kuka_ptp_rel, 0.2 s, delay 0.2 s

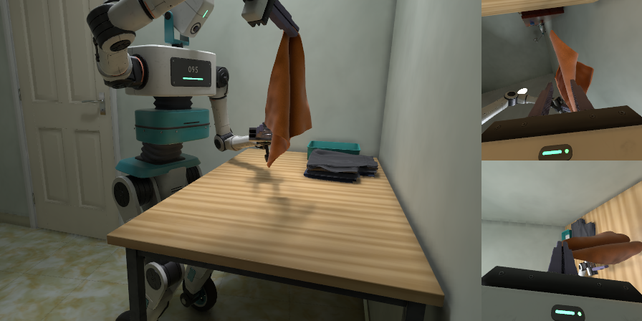R joints 107 36 -77 69 140 -68 -134, 563 -40 1275, 13 90 -42, -6 -42 -91, 3. L joints -8 17 -13 116 114 -34 90, 457 37 994, 57 -77 28, 81 59 0, 45. Torso joints 344. Base. Camera 997 -857 1120, -58 79 -22, 80 59 2

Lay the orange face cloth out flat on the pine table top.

R: GRIP(0.3)
L: PTP_REL {A1 -1.12, A2 -1.79, A3 -4.75, A4 2.09, A5 -6.55, A6 7.89, A7 1.31}
L: GRIP(35.3)
